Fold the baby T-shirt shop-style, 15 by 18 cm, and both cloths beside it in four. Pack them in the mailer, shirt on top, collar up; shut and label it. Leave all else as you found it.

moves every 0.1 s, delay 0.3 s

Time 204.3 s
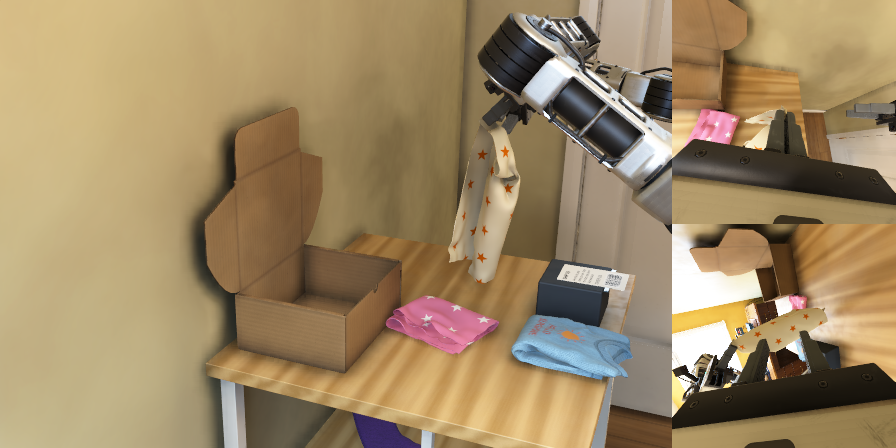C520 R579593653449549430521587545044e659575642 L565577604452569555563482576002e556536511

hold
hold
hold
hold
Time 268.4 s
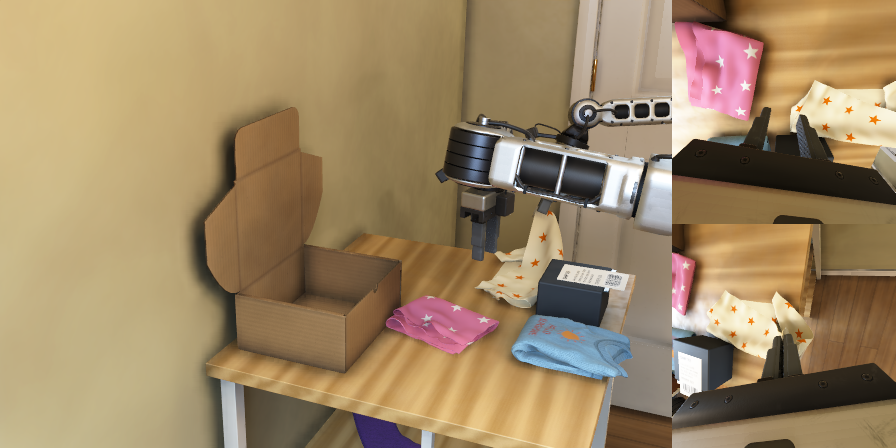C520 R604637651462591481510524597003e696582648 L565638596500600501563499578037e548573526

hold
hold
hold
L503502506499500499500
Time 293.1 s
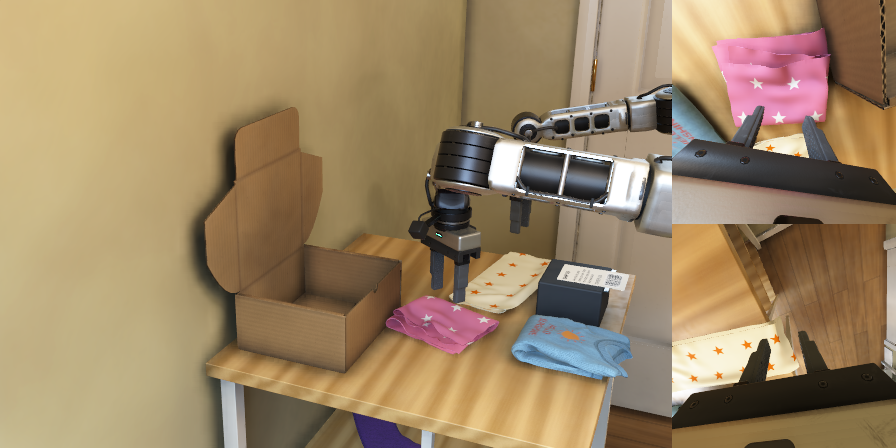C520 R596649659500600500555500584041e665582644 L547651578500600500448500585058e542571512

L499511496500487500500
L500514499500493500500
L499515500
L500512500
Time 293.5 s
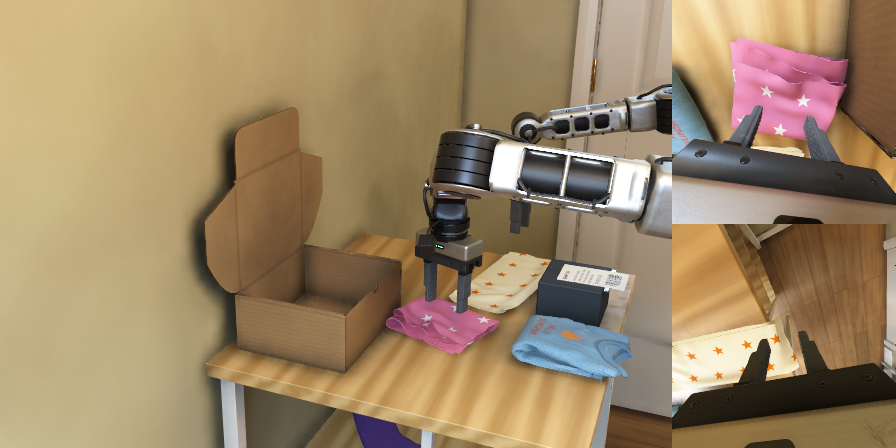C520 R596649659500600500555500583041e665582644 L546654575500600500428500570058e542571509

L500509500
L500507500
L500505500
hold
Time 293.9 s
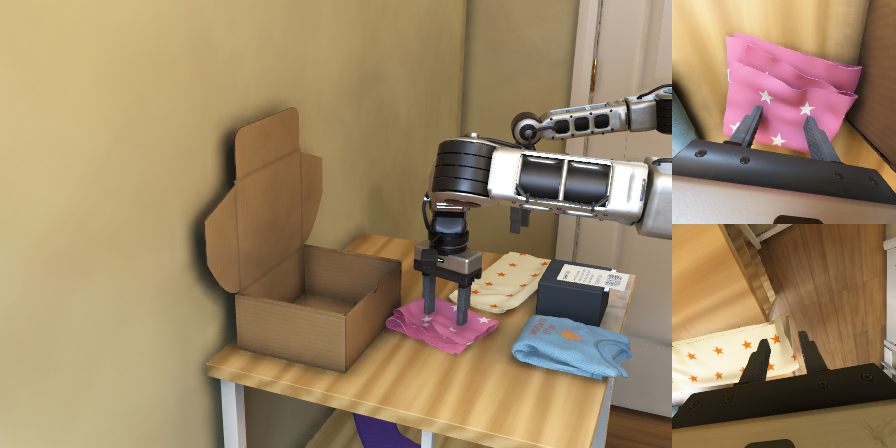C520 R596649659500600500555500583041e665582644 L546660574501600500426500567058e542574509

hold
hold
L500501496
L500501492500501500500
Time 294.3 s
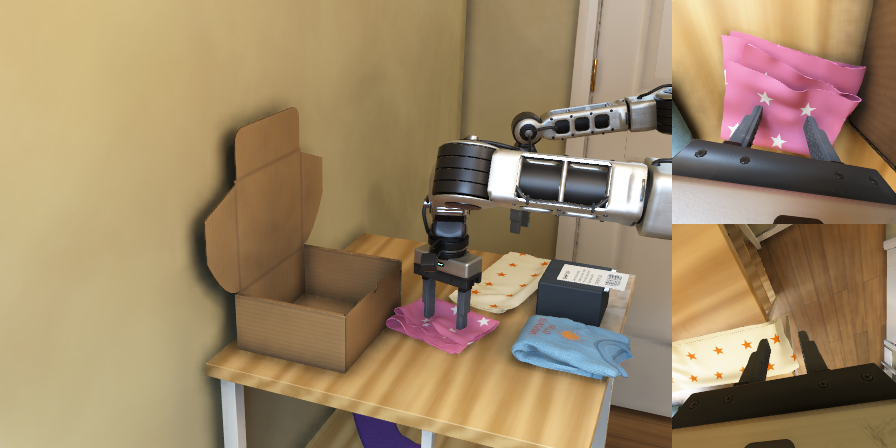C520 R596649659500600500555500583041e665582644 L546661574500600500426500567058e542575510

L500501488500502500500
L500501485500503500500
L499501483499503500500
L498501483499504500500e498496486
L497501483500506500500e498496485
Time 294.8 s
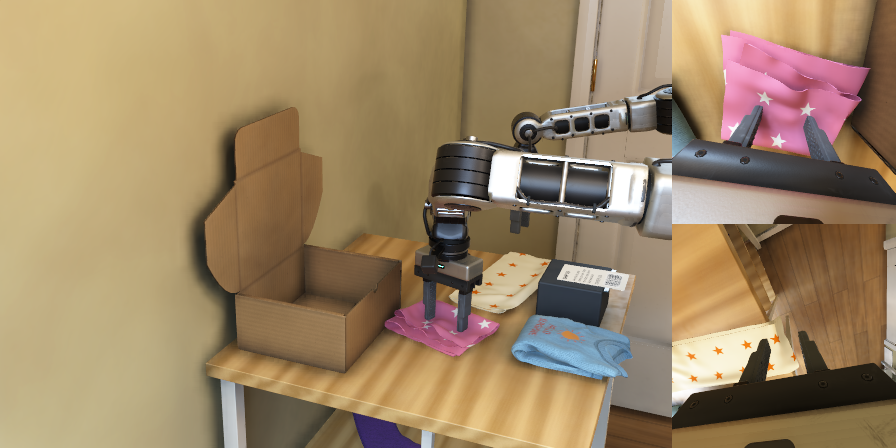C520 R596649659500600500555500583041e665582644 L546661572500600501427500568058e541575507

L497501483500508500500e498498484
L496501483499510500500e499497486
L496501483499510500500
L496501483500509500500
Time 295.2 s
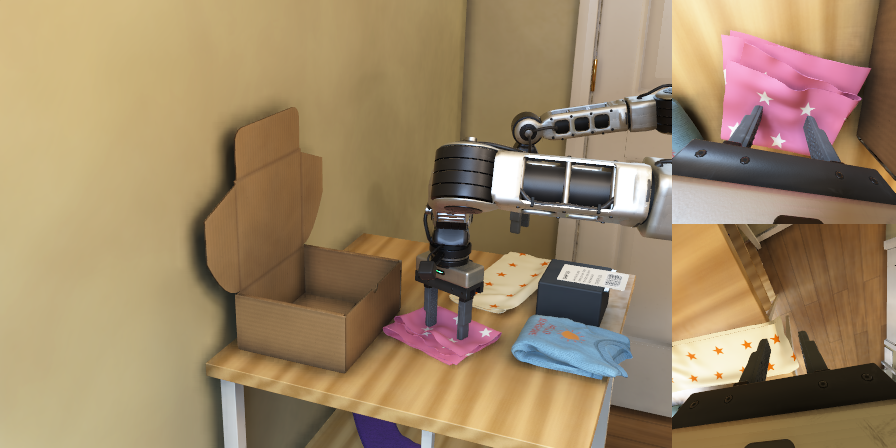C520 R596649659500600500555500583041e665582644 L545661565500600501431500573058e540573501

L496501483500509499500
L495501485499510499500
L495501486499510500500
L496501486500510500500e500504484
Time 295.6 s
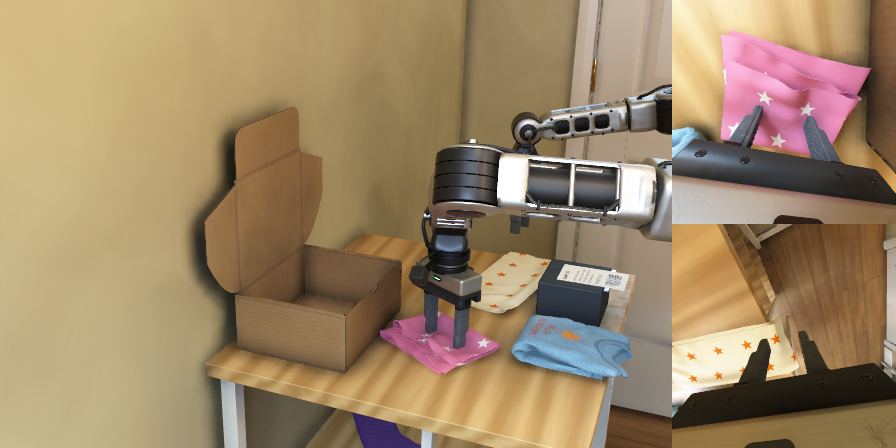C520 R596649659500600500555500584041e665582644 L543661557500600501442499582058e540573494

L496501487500511500500e500509483
L495501487499512500500
L495501488499511500500
L495501488500511500500
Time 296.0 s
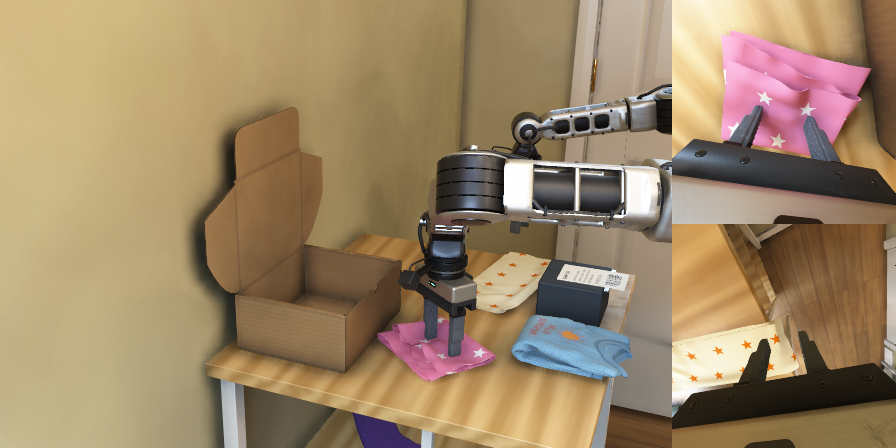C520 R596649659500600500555500583041e665582644 L542661551500600500455500590058e540573487

L496501488500511500500
L496501488500511500500
L496501488499511500500
L495501488499511500500
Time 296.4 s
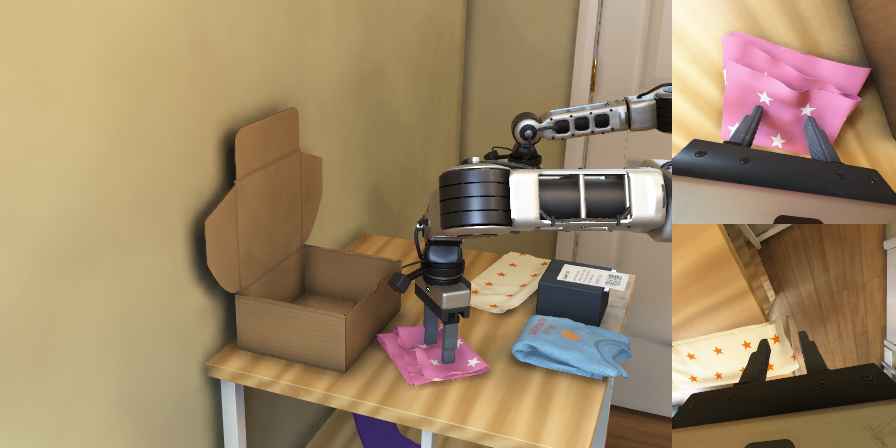C520 R596649659500600500555500583041e665581644 L540661546500600500472500596058e540575481

L495501488500512500500
L495501488500512500500
L495501488500511500500
L495501488499511500500
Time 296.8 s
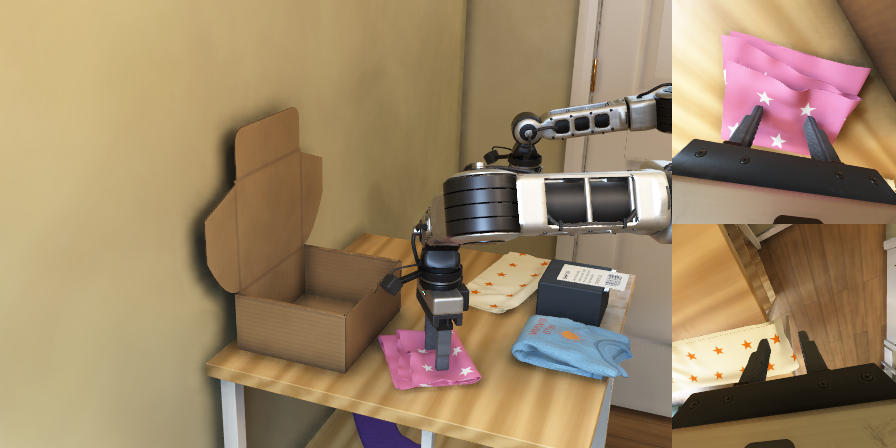C520 R596649659500600500555500584041e665581644 L538661541500600500488500599058e541575476

L496501488499511500500
L496501489500511500500e504506487
Re501498500 L495501488500511499500
L495501487499511499500
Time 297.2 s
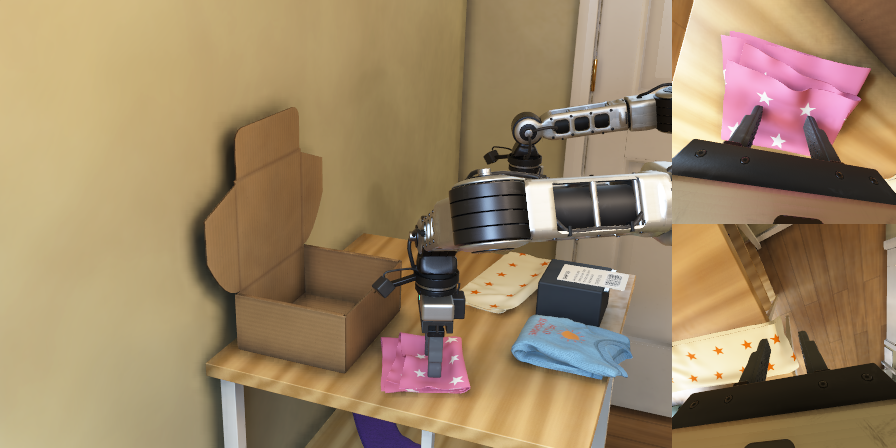C520 R596649659500600500555500583041e665581644 L536661536500600500506500600058e542576471

L494501487500511500500
L495501487500510500500
L495501486500509500500
L494501485499508500500
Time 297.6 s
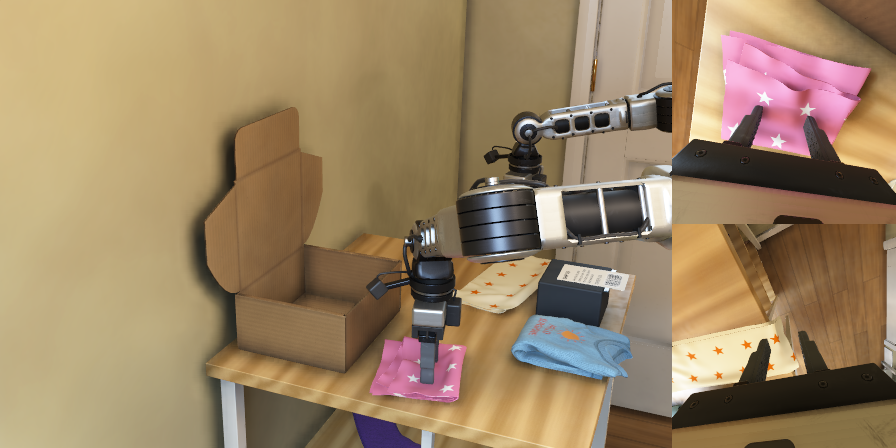C520 R596649659500600500555500583041e665581644 L534661531500600500523500597058e544577466

L494501485499507500500
L495501487500505500500
L496501490500503500500
hold
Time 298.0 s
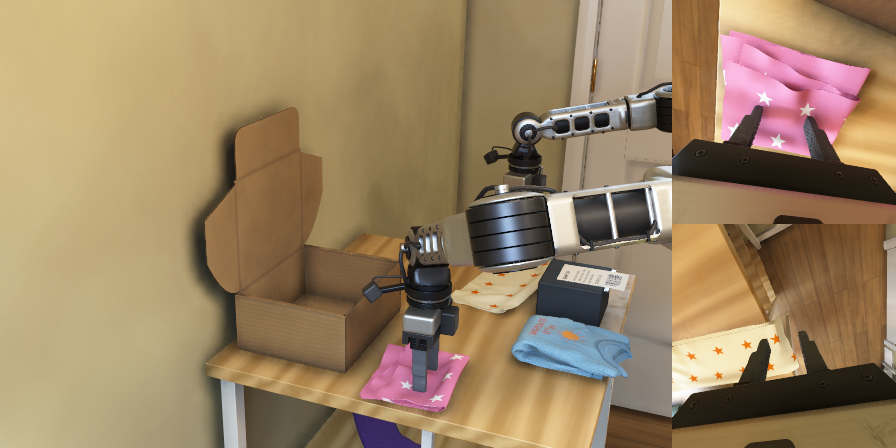C520 R596649659500600500555500583041e665581644 L532661525500600500536500593058e546577461

L499501498
hold
hold
L498501496
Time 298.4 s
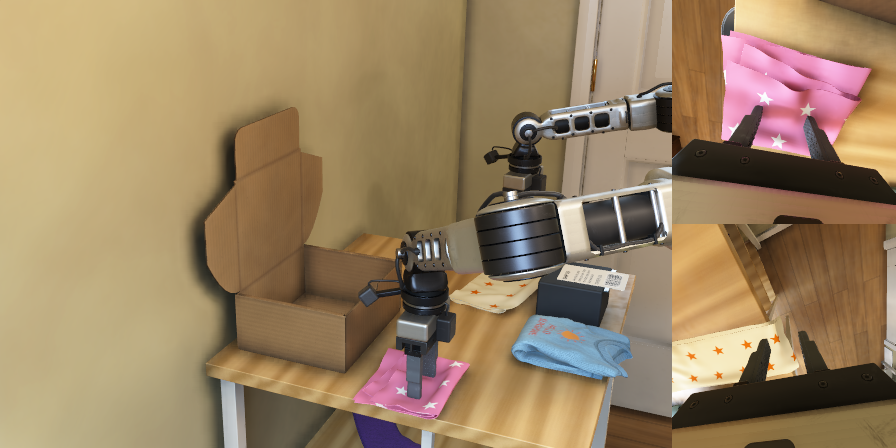C520 R596649659500600500555500583041e665581644 L530661521500600500541500591058e548578457

L496501493
L495501492
L496500492
L498498495
L499495498
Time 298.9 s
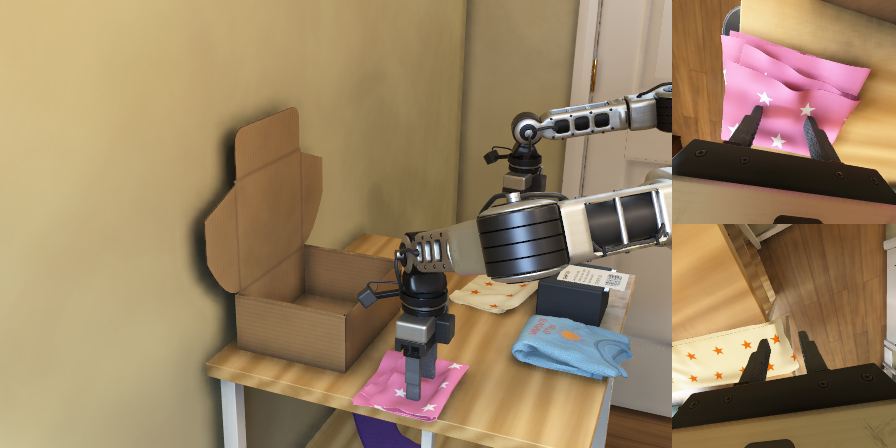C520 R596649659500600500555500583041e665581644 L530661519500600500541500591058e548578456

hold
hold
hold
R503500502498500503500 L499494500502500500500
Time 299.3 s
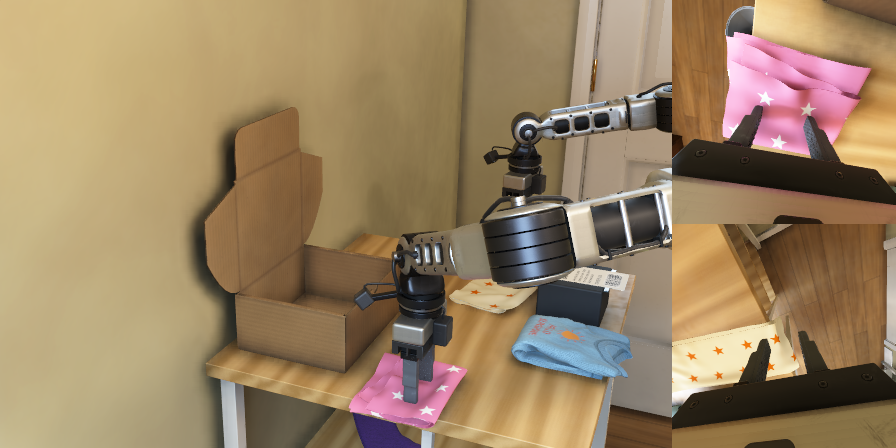C520 R596649659500600500555500584041e665581644 L528660517500600500541500591058e550578454

R506499504495500505505 L499488498505500500500
R510499506492501508500 L499484496508500501500
R510499507490500510503 L497483494510500501500
R511500506490500509500 L495485491512499500500
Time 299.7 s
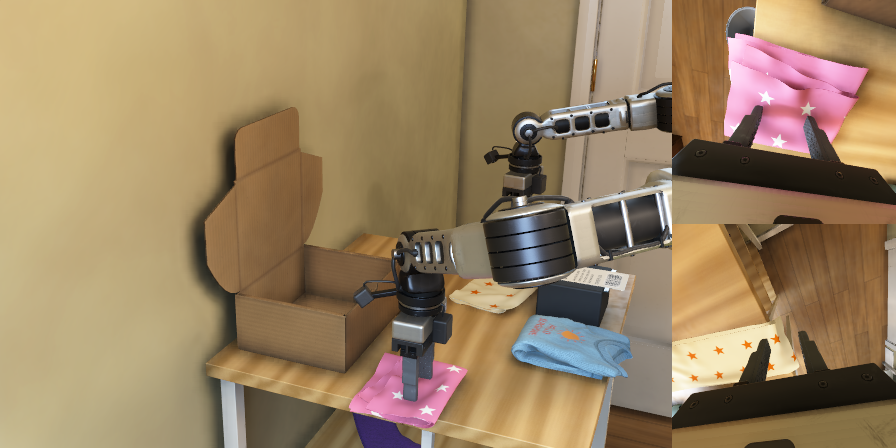C520 R596649659499600499555502584041e666581645 L528659517500600501541499591058e550578453

R509500505491501508503 L494489488514498499500
R508501504491501508500 L492492485515498499500
R508502504490500508500 L491493483516499499500
R508503503490500508500 L491494482516499499500e526513480
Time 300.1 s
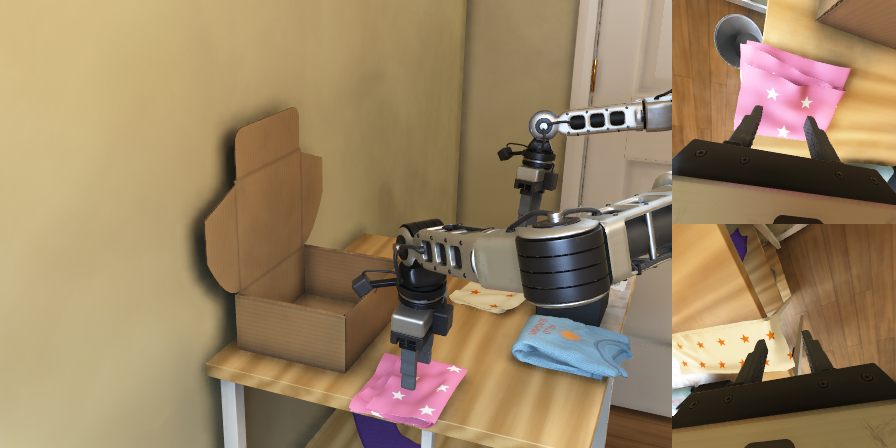C520 R600649662486598485554520582049e675583647 L527652514499599516541486590058e558579443

R507502502491501508506 L491495482515498499500
R506502501491501507500 L492496484515498498500
R507503501490500507503 L493498486515498498500
R506504501490501508500 L494502487515497498500
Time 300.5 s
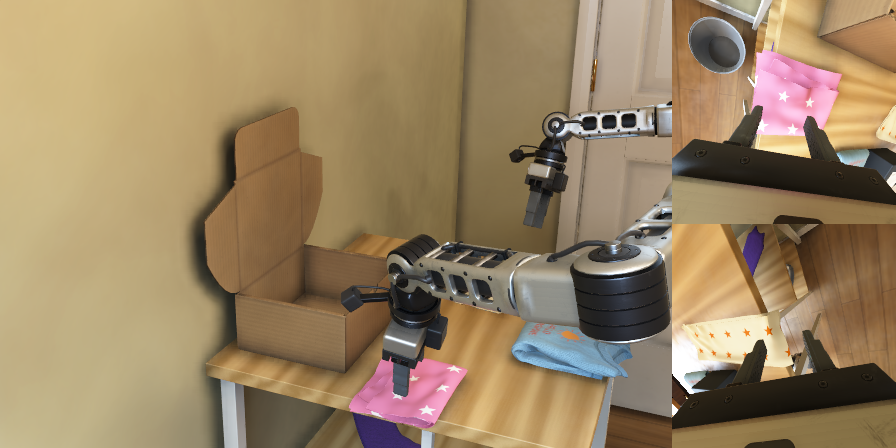C520 R604650664474592471551538577052e682587648 L523649507500592539538464585058e569584432

R506505501490501509503 L495505487515497497500
R506506500490501509500 L495508487515497497500
R506506500490501508500 L495509489515497497500
R504505500491501506500 L497509491512498498500
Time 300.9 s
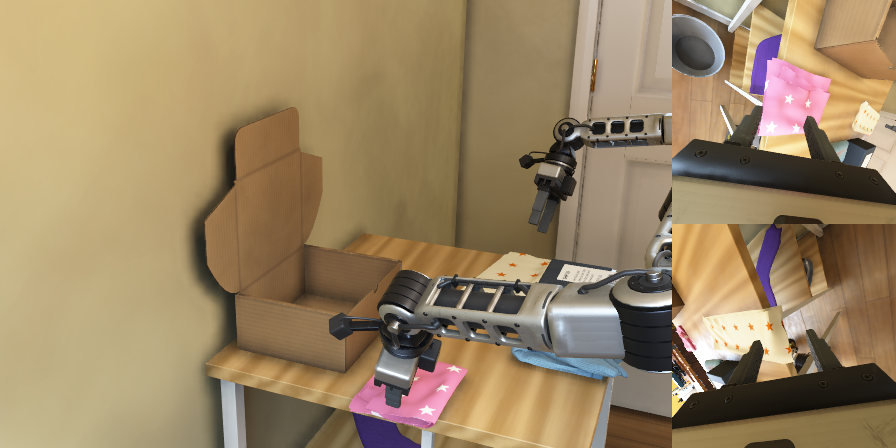C520 R607651664463584459546555570061e686592647 L520648500501581559534445576058e577588427

R503505499494500505500 L498507494508499499500
R501503499497500503500 L499504497504499499500
R500501500499500501503
R500500500
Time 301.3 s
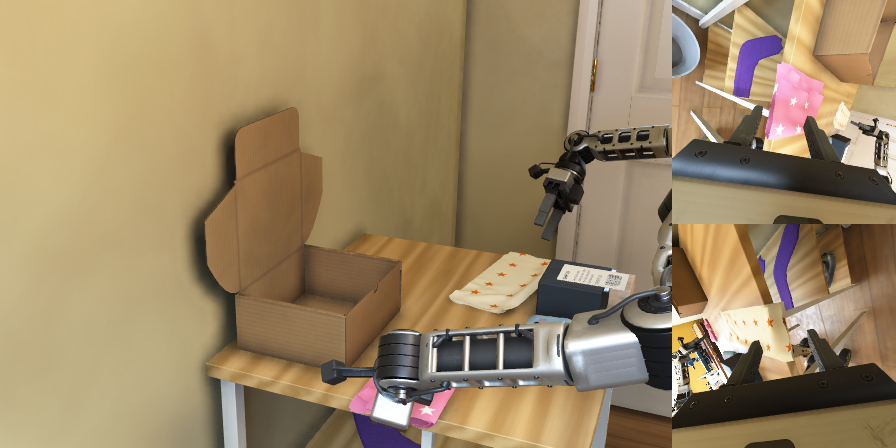C520 R609653665453572448540569560064e687597646 L518652495501566575529428563058e580592427

hold
hold
hold
hold
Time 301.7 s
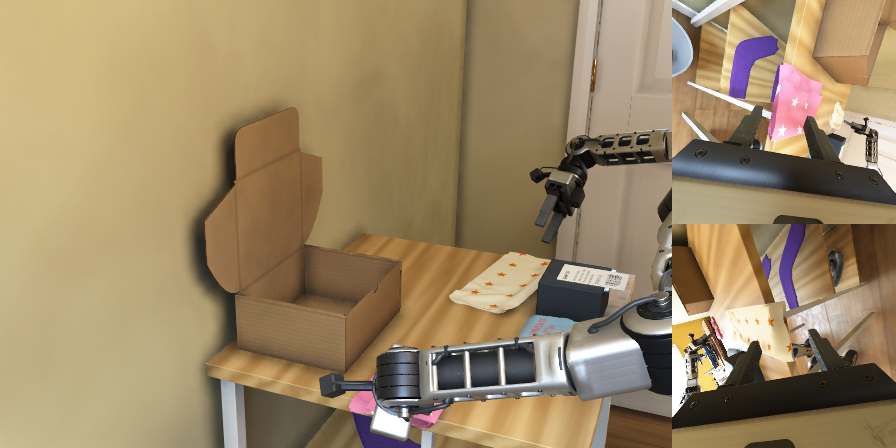C520 R609654664452569446538572558067e687598646 L518653495501564577527426561058e580592427

R501500500 L500500501 B500500502
R502500500 B500500504
R503500500500501499500 L500500502500501500500 B501500505
R504500501 L499500503 B501500507
R506500502500501500500 L499500505500501500500 B501500509
R508500502 L500500506500501500500 B501500510
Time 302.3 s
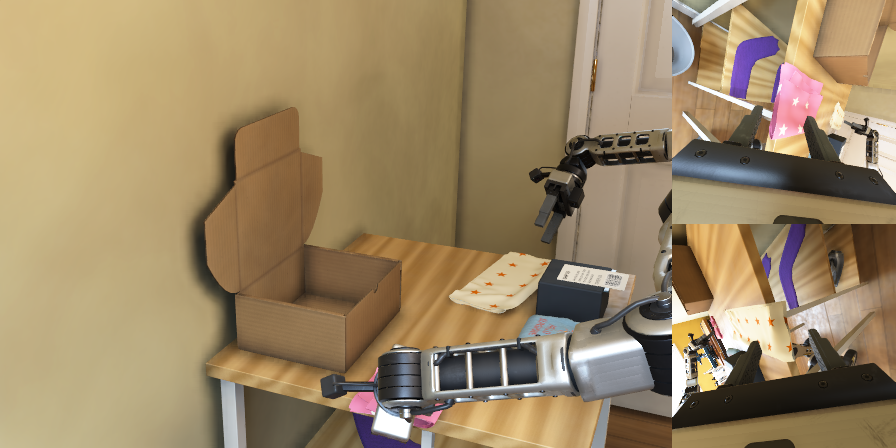C520 R609654664452569446538572558067e687598646 L518653494501564577527426561058e580592426

R510500502500502500500 L500500508500502500500 B501500511
R511500502500502500500 L499500509500502500500 B502500513
R512500503500502500500 L498500510500502500500 B502500515
R513500504500503500500 L498500512500503500500 B502500517
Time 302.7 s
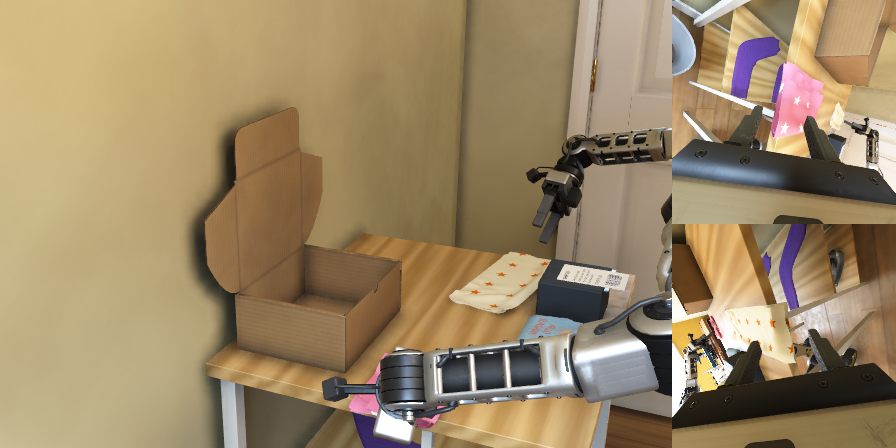C520 R608654664453569445537572559067e686598647 L519653493500564577527426561058e581592425

R515500504500503500500 L498500513500503500500 B502500518
R517500504500503500500 L498500514500503500500 B502500518
R519500505500504500500 L498500516500503501500 B502500519
R520500505500504500500 L498499517500504501500 B502500521
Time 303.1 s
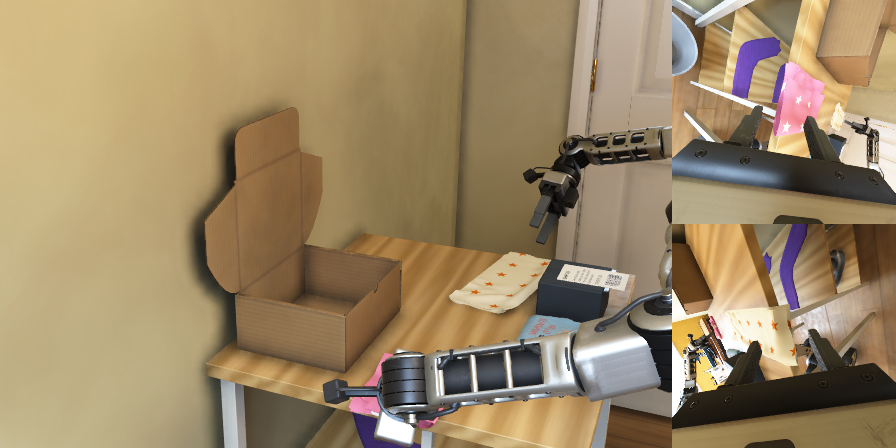C520 R606654663453569445537572559067e686597649 L519653491500564577526426562058e581590424

R521500505500503500500 L498499517500504500500e482487509 B502500522
R521500506499504500500 L497500518500504500500 B503500522
R523500507499504500500 L497501520500504500500 B503500522
R524501506500504500500 L497500520500504500500 B503500523
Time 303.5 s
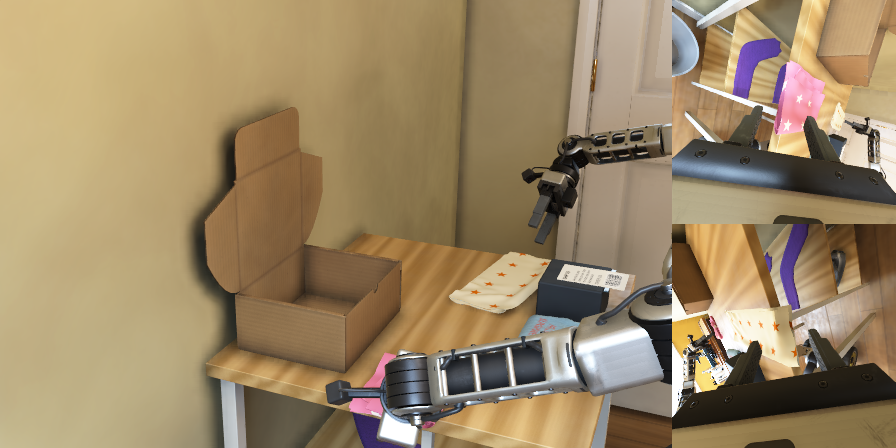C520 R605654663454569445537572559067e686595651 L519652490499564577526426562058e580588423

R524500506500505500500 L498500520500504500500 B502500524
R524499506500505500500 L497500520500504500500 B502500524
R524500507500504500500 L496500521500505500500 B503500524
R525500507500504500500 L496500522500505500500 B503500524
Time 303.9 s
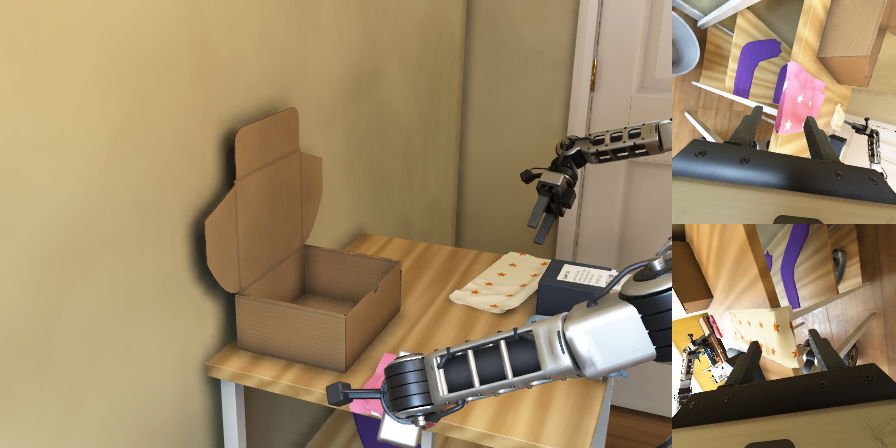C520 R605654663454569445536572559067e686593653 L519652490498564577526426562058e578582423

R525500507500505500500 L496500523500505500500e483497513 B503500524
R526500507500505500500 L497500522500505500500e484499512 B503500523
R525500507500504500500 L497500521500505500500e486501511 B502500523
R524500507500504500500 L497500521500505500500 B502500523
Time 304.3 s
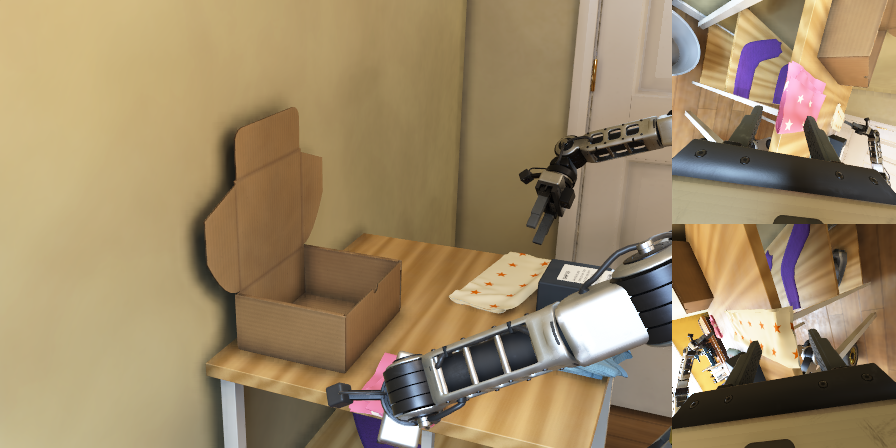C520 R604654663454569444536572559067e685590655 L519653490498564577525426562058e576578423

R524500506500505500500 L497500521500504500500 B502500522
R524500507500505500500 L496499521500504500500 B503500521
R523500507500504500500 L497500520500504500500 B503500520
R522500506500504500500 L497500519500504500500 B502501519
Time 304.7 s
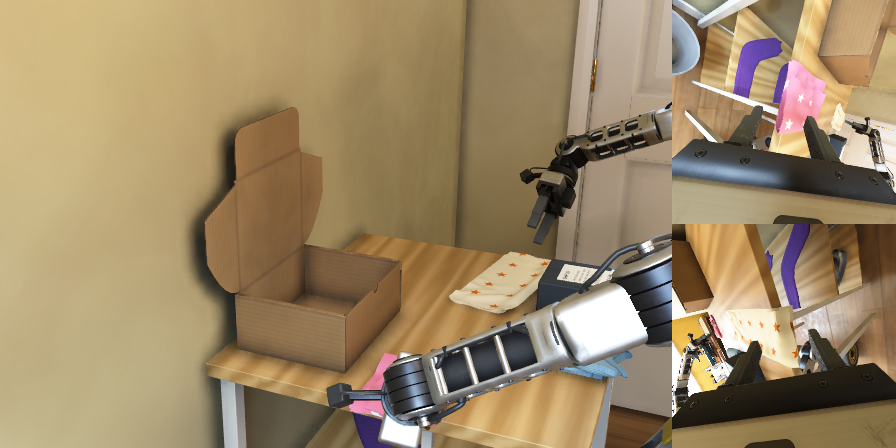C520 R605654663454569445536572560067e684586656 L520653490499564577526426562058e576578423

R521500506500504500500 L497501519500504500500 B502501518
R520500506500504500500 L497500518500504500500 B502500516
R519501506499504500500 L497500517500504500500 B502499515
R518500505499503500500 L498500516500503500500 B501500514
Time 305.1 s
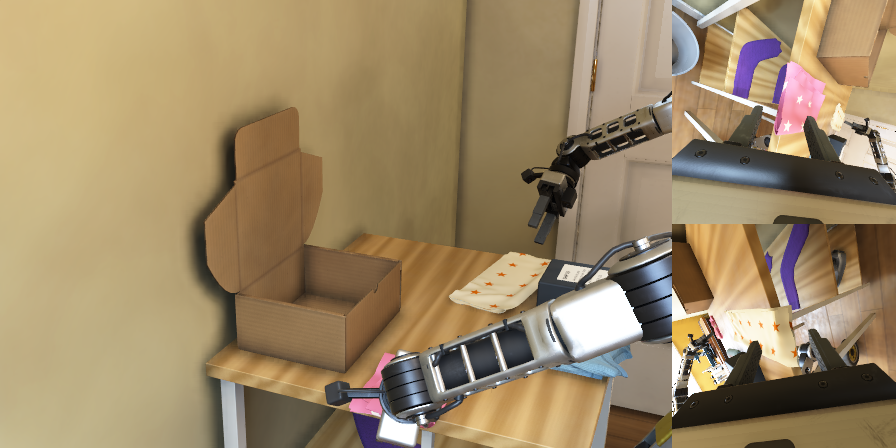C520 R605654663453569445537572559067e682581656 L519653490499564577526426562058e575578424

R516500504500503500500 L498500514500503500500 B501500513
R514500503 L498500512500503500500 B501500511
R513500504500502500500 L498500512500502500500 B501500509
R512500504500503500500 L498500510500502500500 B501500508
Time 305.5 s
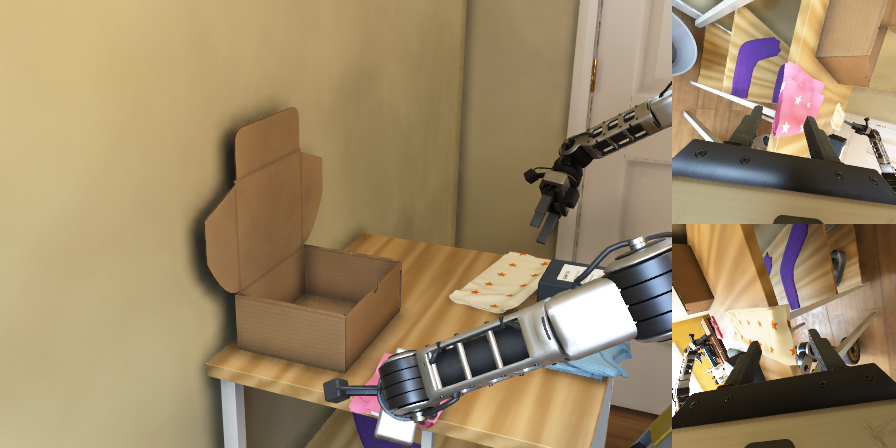C520 R607654663453569445537572559067e680577656 L519653492500564577526426562058e574578425

R510500503 L499500508 B501500506
R507500502500501500500 L499500507500502500500 B501500504
R506500502500501499500 L499500506
R505500501500501500500 L499500505 B500500501
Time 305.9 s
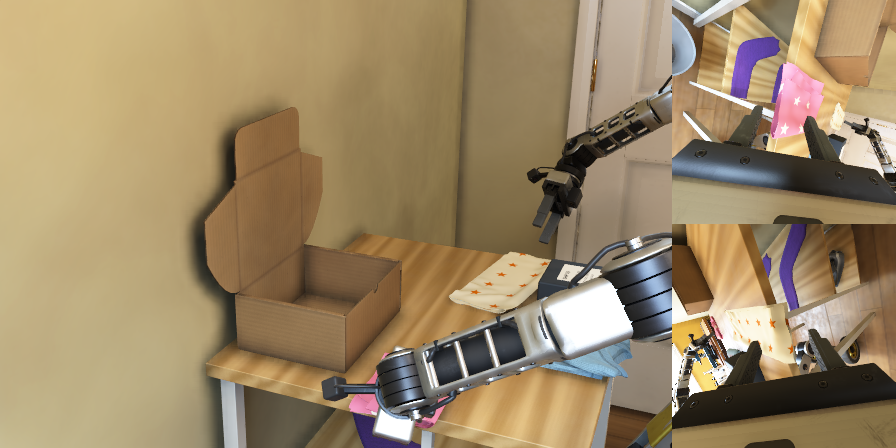C520 R608654664452569446538572558067e679574655 L518653493500564577527426561058e574579426

R504500501500501500500 L499500503500501500500
L499500502
R501500501 L499500502
hold
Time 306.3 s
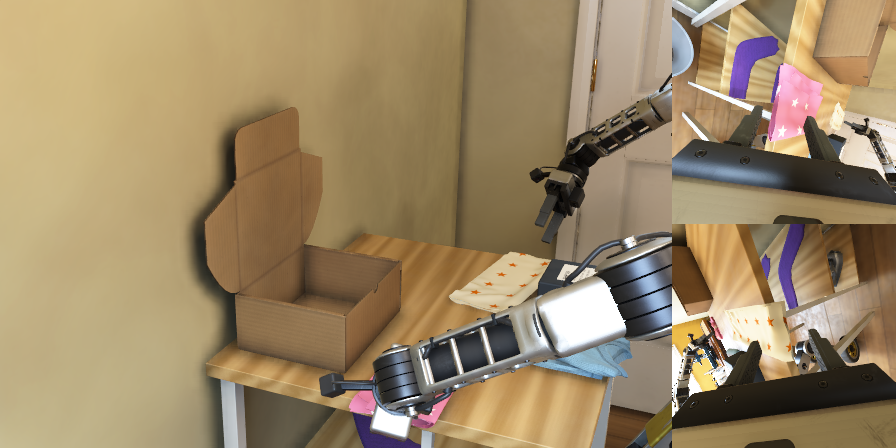C520 R610654664452569446538572558067e679573655 L518653495501564577527426561058e573579427

hold
hold
R500503498497500502497 L501502500502500499500
R500505495494500504500 L502503500504499498500
R499508493491500506500 L502505500507499498500
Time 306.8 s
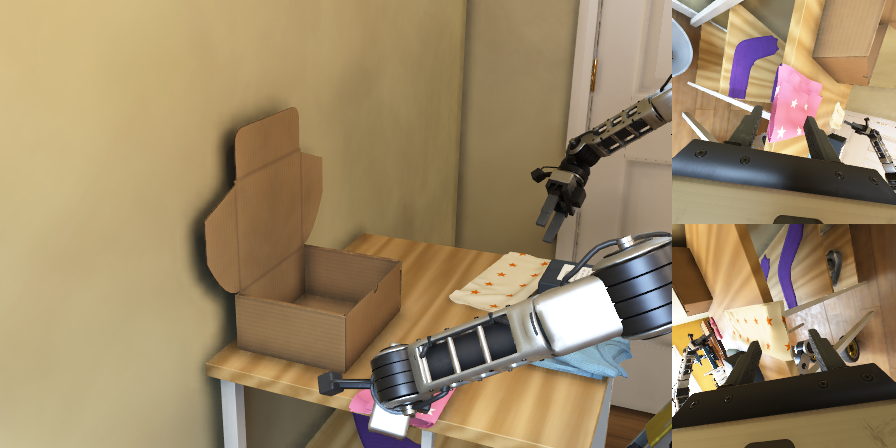C520 R610654665452569446539572558067e679573655 L518653495502564577528426561058e572579428

R499510492489500507500 L502506501509499497500
R499510492488500508500 L502508501509499496500
R498509492487500508497 L502507501510499497500
R498508493487500508500 L502506501510498497500
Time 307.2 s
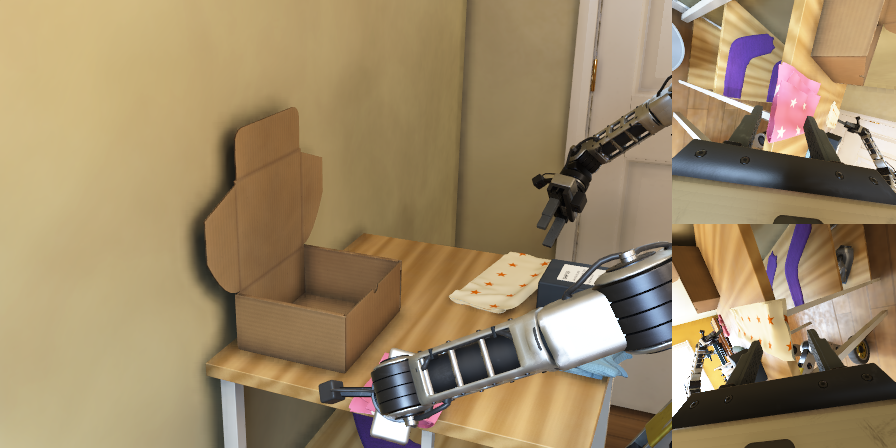C520 R610656663448562441535578552064e677575656 L518654496502559581526422557058e573584427

R498508493488500509500 L501507501509498496500
R497507494488500509500 L501507502509499497500
R497507494488500508500 L501507503509499497497
R497507494488500508500 L501507505508499497500
